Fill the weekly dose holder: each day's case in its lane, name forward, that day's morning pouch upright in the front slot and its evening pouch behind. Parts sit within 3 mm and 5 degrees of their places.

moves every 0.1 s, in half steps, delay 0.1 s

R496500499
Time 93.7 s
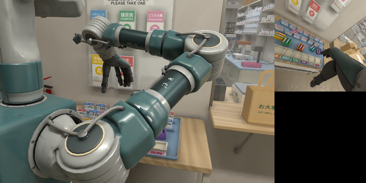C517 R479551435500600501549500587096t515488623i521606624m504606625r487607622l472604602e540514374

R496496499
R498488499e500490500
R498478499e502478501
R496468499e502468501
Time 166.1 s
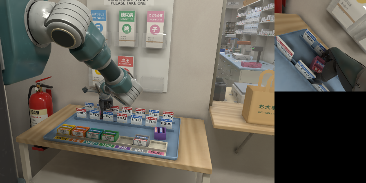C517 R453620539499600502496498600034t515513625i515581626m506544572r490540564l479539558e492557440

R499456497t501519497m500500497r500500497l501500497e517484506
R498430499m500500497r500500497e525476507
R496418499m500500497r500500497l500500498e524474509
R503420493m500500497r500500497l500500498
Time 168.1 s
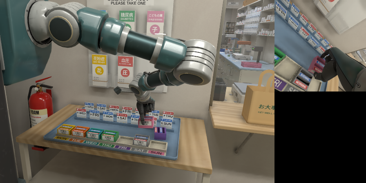C517 R515601471512599500517498599034t514514624i515581625m506545563r490543556l478542550e539515381

R558522436497506497500t502518498
R538528456
R519530477499502497500
R506532489
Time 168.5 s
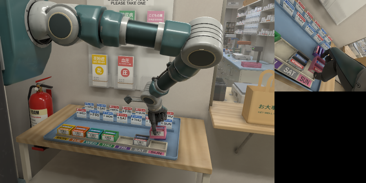C517 R524606461514599498520499598034t515514624i515581625m506545563r490543556l478542550e539507379

R500534496
R496526499
R496512499
hold
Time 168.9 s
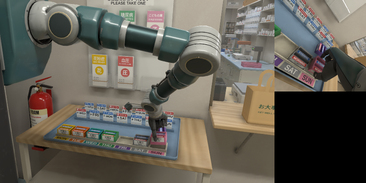C517 R524613461514599498520499598034t515514624i515581625m506545563r490543556l478542550e539512379

hold
hold
R494508498501500498500
R492516499502498494500
R492518499
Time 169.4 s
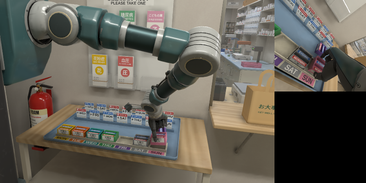C517 R524613461515599498520499598034t515514624i515581625m506545563r490543556l478542550e539513379

R496512499
R492508499
R489504500502500501500
R494502500502500507500
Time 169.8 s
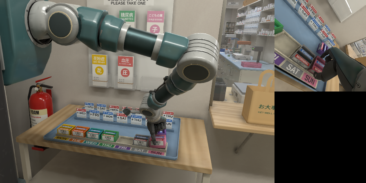C517 R523617461517599499519498598034t515514624i515581625m506545563r490543556l478542550e538517379

R501504498503500516500
R508508496503500520500
R510510497504500518500
R505506498504500512500
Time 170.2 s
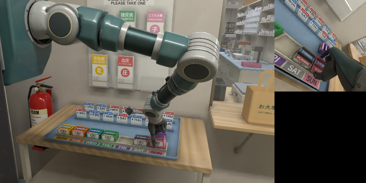C517 R524619461506600501520498598034t515514625i515581625m506545563r490543556l478542550e538515378

R501500498
hold
hold
Rt501509499i501491499
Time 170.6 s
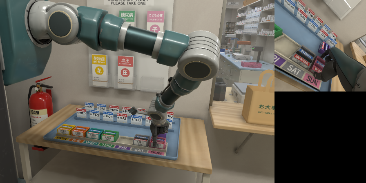C517 R524619461502600502520498598034t515514625i515581625m506545563r490543556l478542550e538515378

Rt500501500i500500501
R496496499t500499500i500501500
Rt500498500i500501500
Rt500498500i500501500
R498496499t500498500i500502500
R498490499t500495500i500504500m500499504r500499504l500499503
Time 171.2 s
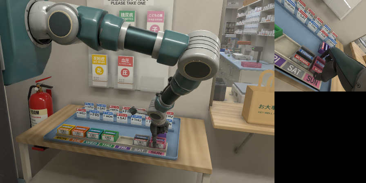C517 R524619461502600502520497598038t515511625i515584626m506545563r490543556l478542550e538514378

R500482500i500503500m500500506
R500476504500506500500m500500506r500498507l501498506
R501474509500516500500t500498500i500501500m500500506l500499503
R503476520500530500500m500499505r500501503
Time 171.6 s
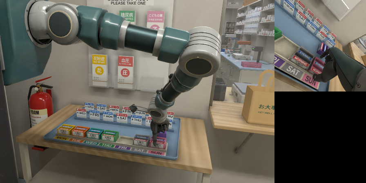C517 R524616461502600502521498598044t515507625i515587626m506544569r490541560l478540554e539512378

R506480530500542500500r500500502l500500502
R508486537501554503500m500500502r500500502e494540517
R511490540501560503500
R510496542500564500500r500499501l501500502
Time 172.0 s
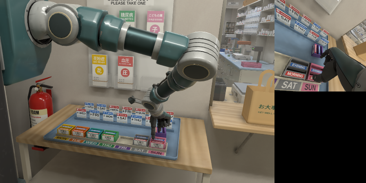C517 R527611468501600502554498584045t515505625i515588626m506543574r490541565l478540558e537520381

R508500541500564500500r500499501
R509502544500562500500
R510504542500562500500
R510506542500564500500
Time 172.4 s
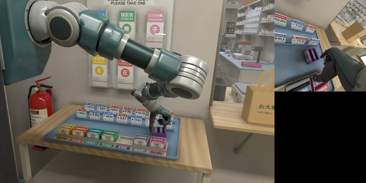C517 R529612478500600501586499551045t515505625i515588626m506544574r490540566l479540559e531537391

R510506542500562500500e460560566
R508506537500556500500
R507506533500548500500
R504506523500536500500l500499500
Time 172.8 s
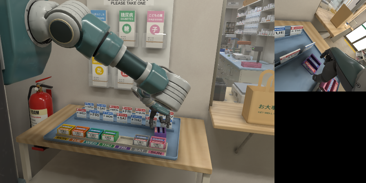C517 R531613486499600501600501509045t515505625i515588626m506544574r490540566l479540559e523548404

R503502514501522498500
R500500504501510498500
hold
hold
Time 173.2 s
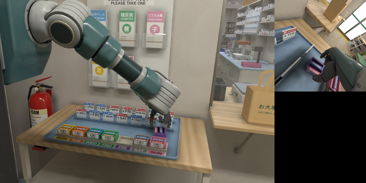C517 R532614489500600501600501495045t515505625i515588626m506544574r490540566l479539559e520550408

hold
hold
R498514499501500498500
R499528497t500501500i500499500
R497532497501500498500t500504500i500497500
